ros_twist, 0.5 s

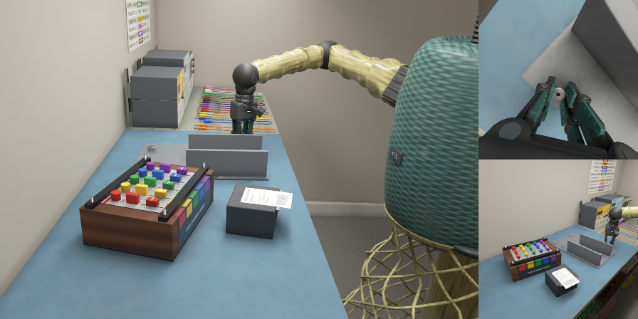R 541 -425 31, 1 1 -100, 89 46 1, 20. Base. Camera 708 902 511, -11 -92 -38, -99 10 4

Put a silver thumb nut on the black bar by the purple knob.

twist: {linear: {x: 0.047, y: 0.055, z: 0.180}, angular: {x: 0.00, y: 0.01, z: 0.22}}
gripper: {position: 0.000}
cmd_vel: {linear: {x: 0.000, y: 0.000}, angular: {z: 0.000}}
